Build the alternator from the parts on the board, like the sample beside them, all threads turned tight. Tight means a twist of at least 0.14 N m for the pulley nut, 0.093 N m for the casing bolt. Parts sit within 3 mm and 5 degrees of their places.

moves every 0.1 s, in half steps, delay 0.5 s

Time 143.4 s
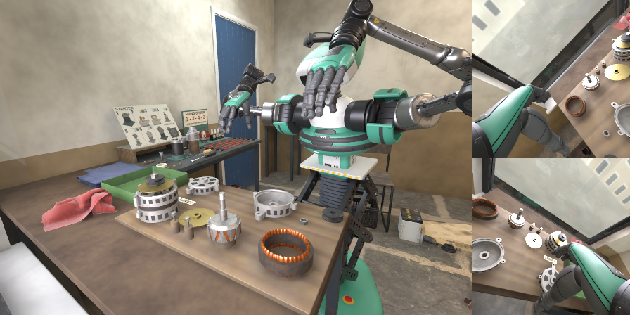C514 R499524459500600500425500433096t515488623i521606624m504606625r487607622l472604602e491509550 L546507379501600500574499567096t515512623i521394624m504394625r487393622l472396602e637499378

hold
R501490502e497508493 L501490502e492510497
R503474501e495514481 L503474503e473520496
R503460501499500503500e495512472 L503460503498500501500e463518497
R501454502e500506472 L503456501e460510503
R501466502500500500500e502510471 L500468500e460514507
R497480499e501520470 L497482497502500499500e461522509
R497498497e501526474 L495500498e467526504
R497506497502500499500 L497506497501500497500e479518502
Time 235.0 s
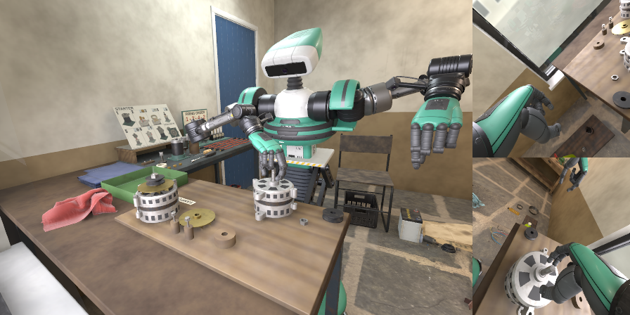C514 R522557418498600497561499421048t515515624i524578625m506579626r490540566l479539559e454531500 L598537371501600500573499568019t515477624i515429625m506456574r490460566l479461560e674490447

hold
hold
Rt500499500i499502500m500499499
Rt500493501i498509501m499489495
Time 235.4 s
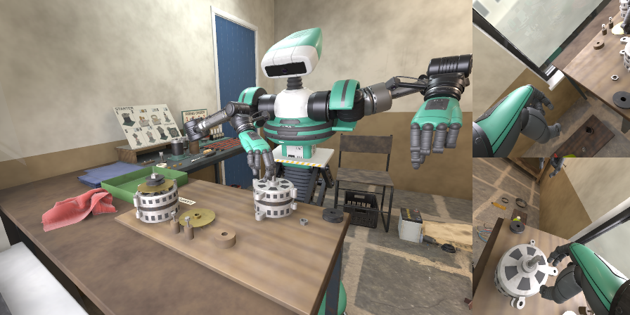C514 R513556416499600499547500412048t515515624i524578625m506579626r490540566l479539559e453530502 L597537371501600500573499568019t515477624i515429625m506456574r490460566l479461560e674490447

Rt500484501i495518501m499474480
Rt500478499i494522499m500469462
Rt500480498i494517497m501480458
Rm501492473
Rm500499490
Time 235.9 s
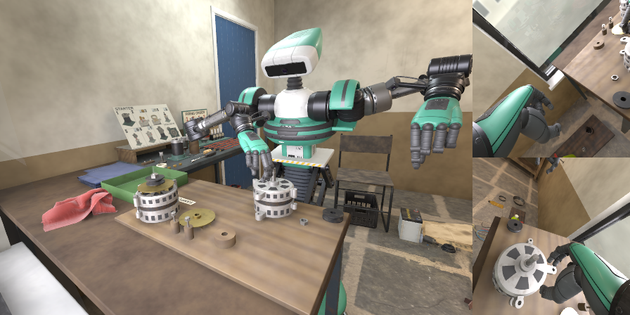C514 R513556415498600500545501411049t515515624i524579626m506577625r490540566l479539559e453530502 L597537371501600500573499568019t515477624i515429625m506456574r490460566l479461560e674490447

Rm500500496
Rm500500498
R496500500t500508501i499497501
R483502496t500513501i499491501
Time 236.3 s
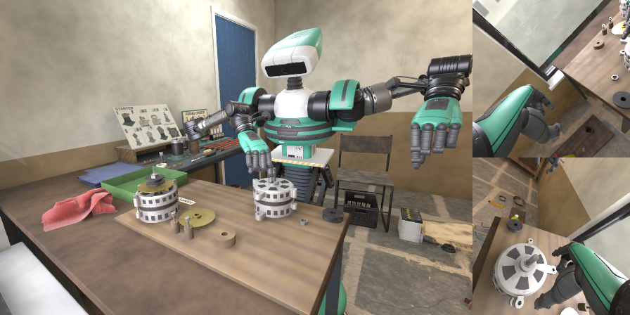C514 R513556415498600500545501411069t515490624i517604624m506544581r490540566l479539559e453530502 L597537371501600500573499568019t515477624i515429625m506456574r490460566l479461560e674490447

R470504488t500514500i499488501
R455506483500502500500t500512495i500489497e492494514
R440506478t500512488i500490490
R425508473t501511484i501489484
R417510468t501509488i501489486
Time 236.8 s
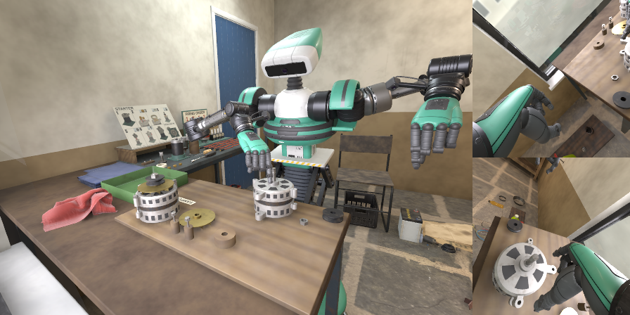C514 R512556415498600500545501411065t515493624i515602625m506544574r490540566l479539559e453530502 L597537371501600500573499568019t515477624i515429625m506456574r490460566l479461560e674490447

R411512466499502498500t501511493i502490492
R408512467t500510498i501490498
R408512467498502501500t501510499i501495499
R407510466i501495500
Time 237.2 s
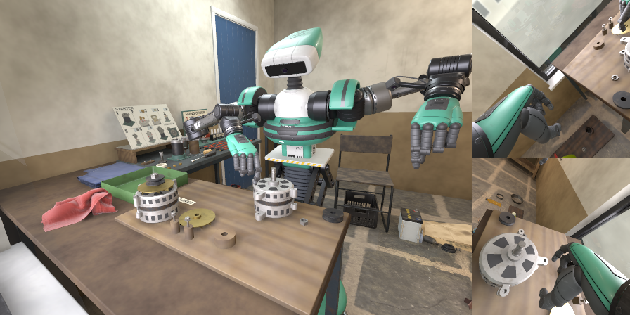C514 R502557411498600500544501410038t516511616i515584619m506544574r490540566l479539559e452529504 L597537371501600500573499568019t515477624i515429625m506456574r490460566l479461560e674490447

R407510466t501500500i500499500
R410512467500502500500t499496499i500496499m500500499r500500499
R415512469t499497500i500497500m501500500r499500500
R423510472t500503500m500500501r499500500
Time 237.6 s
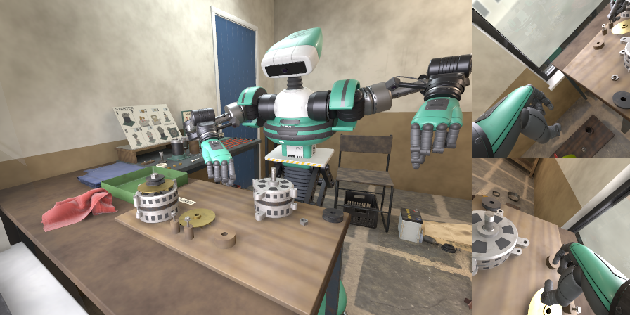C514 R484560405500600500544500410018t517524607i517571608m506544574r490540566l479539559e451529505 L597537371501600500573499568019t515477624i515429625m506456574r490460566l479461560e674490447

R435506476499502503500m500500501r500500501
R447506480t500501500i500498500r501500500
R460504486t500504499i501494498m500500497r500501498l501501499
R473502491500502500500t500499500i500499500m500500499r500500499l501500500
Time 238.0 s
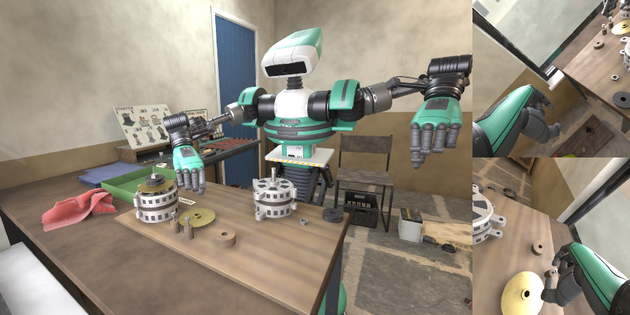C514 R465562398500600500543500410015t517525606i517567607m506544574r490540566l479539559e453529502 L597537371501600500573499568019t515477624i515429625m506456574r490460566l479461560e674490447

Rt501501500i500502500m500500501r500500501l500500501
R497500499r500500501
Rm500500501
hold
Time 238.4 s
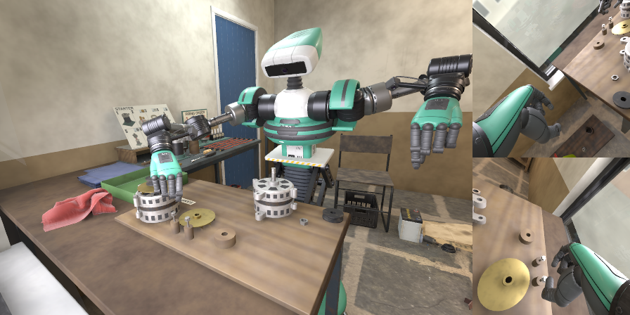C514 R452564393499600500543500409011t517528606i518565608m506543574r490540566l479539559e456527496 L597537371501600500573499568019t515477624i515429625m506456574r490460566l479461560e674490447

hold
hold
hold
R500510500e497498503
R502520499500502500500
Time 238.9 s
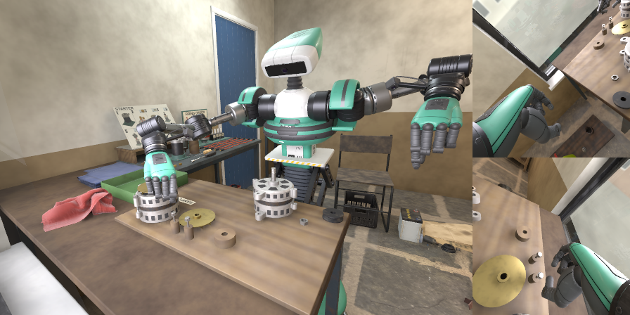C514 R450564393500600500542500409010t518529606i518565607m506543575r490540566l478539560e457526494 L597537371501600500573499568019t515477624i515429625m506456574r490460566l479461560e674490447

R502532499
R503538501
R501538502
R500530500
R500520500
R500512500
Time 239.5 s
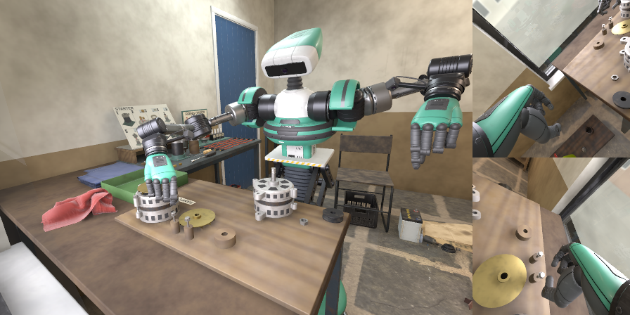C514 R450566393499600500541500409010t518529606i518565607m506543575r490540566l478539560e456526494 L597537371501600500573499568019t515477624i515429625m506456574r490460566l479461560e674490447

R500504500
R500502500
hold
hold
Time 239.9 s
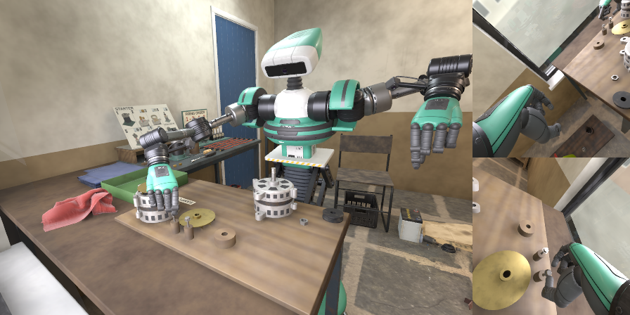C514 R450573393500600500541500409010t518529606i518565607m506543575r490540566l478539560e457530495 L597537371501600500573499568019t515477624i515429625m506456574r490460566l479461560e674490447

Rt500502500i500498500
Rt499505500i500496500
Ri500496500
Rt500503500i501496500
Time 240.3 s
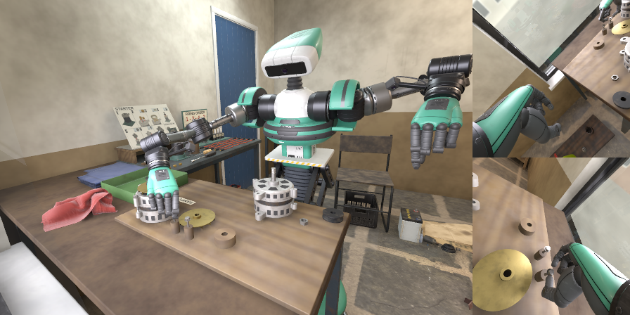C514 R450575393499600500541500409010t518529606i518565607m506543575r490540566l478539560e457530495 L597537371501600500573499568019t515477624i515429625m506456574r490460566l479461560e674490447

Ri500496500
Rt500501500i500496500
Rt500502500i500495500
Rt500499500i500499500
Rt501502498i501498498m500500498r500500498l501500499
Rt501505496i501495496m500500497r500500497l501500497
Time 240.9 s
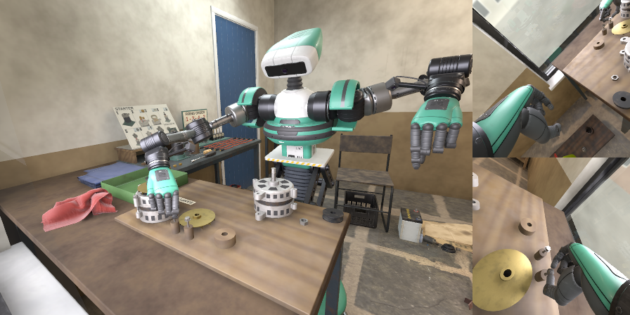C514 R450575393499600500541500409003t517534606i518561607m506543574r490540566l478539560e457531495 L597537371501600500573499568019t515477624i515429625m506456574r490460566l479461560e674490447

Rt501507497i501494497m500500497r500500497
Ri501493497m500500497r500500497l501500497
Rt500507497m500500497r500500497
Rt500508497m500500497r500500497l501500498
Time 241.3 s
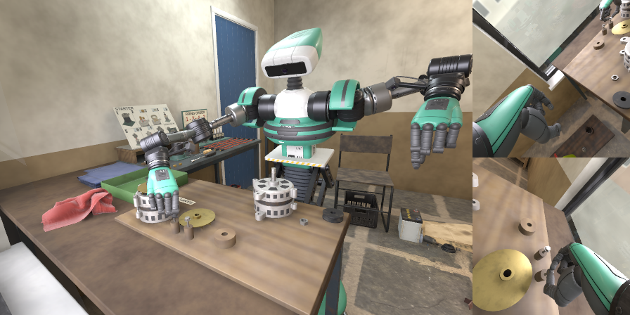C514 R450575393499600500541500409001t517534607i518558608m506543574r490540566l478539560e457530495 L597537371501600500573499568019t515477624i515429625m506456574r490460566l479461560e674490447

Rm500500497r500500497l500500498
R500498500
R500488500m500500497r500501497l500500498
R500476500
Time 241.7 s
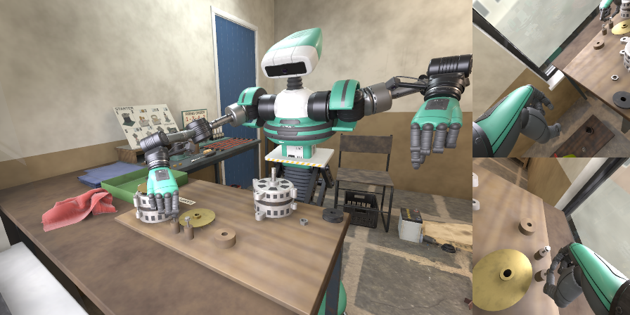C514 R450575393499600500541500409001t518535606i518558607m506543571r490540563l479539557e457530495 L597537371501600500573499568019t515477624i515429625m506456574r490460566l479461560e674490447

R500462500i502492496m500500497l500501498
R501452502
R503440501501498502500m500501498r499501499l500501499
R507432502500494500500
